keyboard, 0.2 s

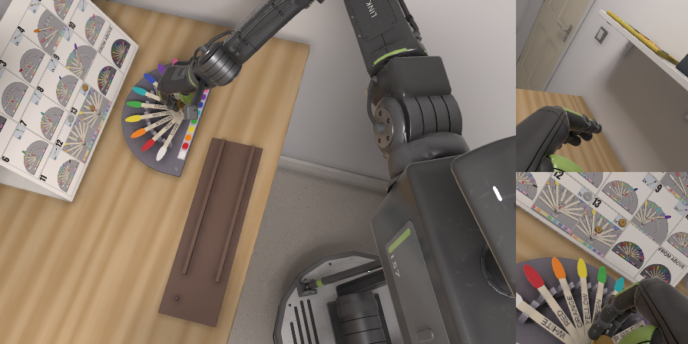R -180 975 550, 0 100 -1, -93 0 36, 12, tips 20 35 123, 23 57 123, 7 66 125, -10 42 57, -22 41 51. L -167 624 -104, -80 35 48, 50 -3 86, 96, tips 15 12 123, 21 -106 124, 4 -106 125, -13 -107 122, -28 -104 102. Base. Camera 1035, -1 93 37, 100 1 0

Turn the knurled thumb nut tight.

R> a1 e2 x12 thumb -4 0 1 index 0 -2 -1 middle 0 -1 0 L> a1
